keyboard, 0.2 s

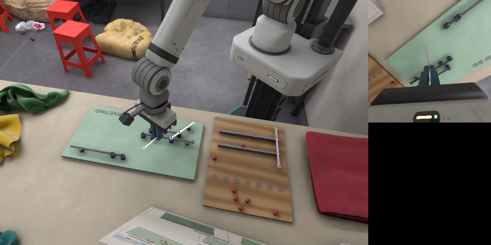R -65 570 417, 0 100 0, -77 0 64, 4. Base. Camera 650, 2 77 63, 100 -2 0

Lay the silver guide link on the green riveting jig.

> a38 f2 s2 e4 x4
